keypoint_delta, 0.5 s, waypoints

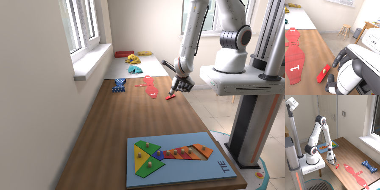R 190 427 903, -29 93 25, 65 0 76, 14, tips 24 41 155, 25 92 157, 9 62 105, -14 57 94, -30 55 84. Base. Camera 476, -2 43 90, 100 4 0

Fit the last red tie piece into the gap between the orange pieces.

R487519518497501497503501504t500499500i500500500m500500500r500500500l500500500 B500500500
